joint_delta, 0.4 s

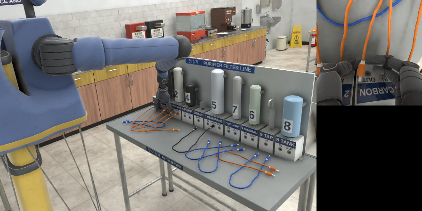R joints 86 8 -113 80 -54 -2 63, 816 152 39, 9 20 -98, -18 97 18, 15, tips 0 -19 158, 15 18 160, -15 19 160. Torso joints 858. Camera -225 -1323 788, 52 77 -36, 81 -59 -8

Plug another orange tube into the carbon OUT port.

R500502500503501500497488t500504500i500492500m500492500
